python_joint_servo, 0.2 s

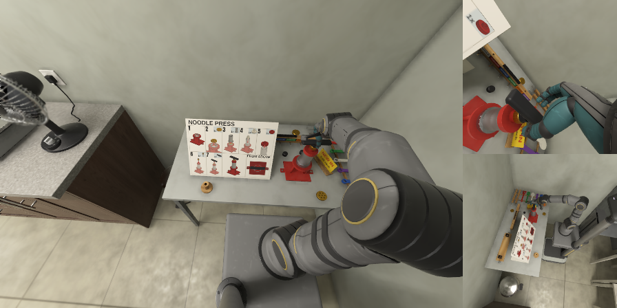R joints -21 -6 -41 123 -23 22 2, 446 -167 260, -1 -26 -97, 98 -17 3, 50, tips 13 8 105, 18 71 106, 4 71 105. Torso joints 574. Base. Head 3 54. Camera 12 162 737, 59 3 -81, 5 -100 0
arm.servo_j([-0.366, -0.103, -0.717, 2.143, -0.397, 0.381, 0.032])
arm.gripper.move(0.050)
arm.move_thumb(0.013, 0.008, 0.105)
arm.move_index(0.018, 0.071, 0.106)
arm.move_middle(0.004, 0.071, 0.105)
torso.move(0.574)
base.move(0.000, 0.000, 0.000)
head.move(0.051, 0.944)

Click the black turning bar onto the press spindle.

arm.servo_j([-0.360, -0.170, -0.686, 2.099, -0.424, 0.487, 0.035])
arm.gripper.move(0.051)
arm.move_index(0.018, 0.070, 0.105)
head.move(0.049, 0.942)
